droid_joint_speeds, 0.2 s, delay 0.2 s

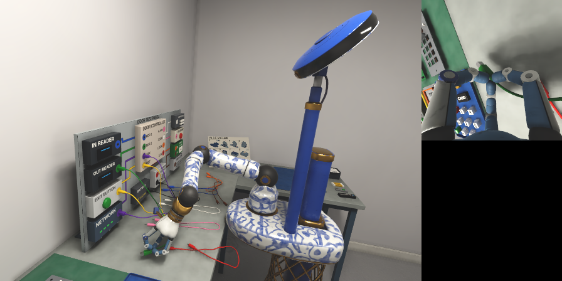R joints 6 78 81 111 66 -69 79, 462 394 40, 43 29 -85, -71 -47 -52, 6, tips 0 -14 130, 9 4 133, -8 3 133. Torso joints 574. Base. Camera 137 1055 663, 19 -95 -24, -97 -22 8

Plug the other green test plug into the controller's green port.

[0.00, 0.00, 0.00, 0.00, 0.00, 0.00, 0.00, 1.00, 0.000, 0.000, 0.000, -0.005, -0.005, -0.005, 0.010, -0.007, -0.011, 0.000, 0.000, 0.000, 0.00]
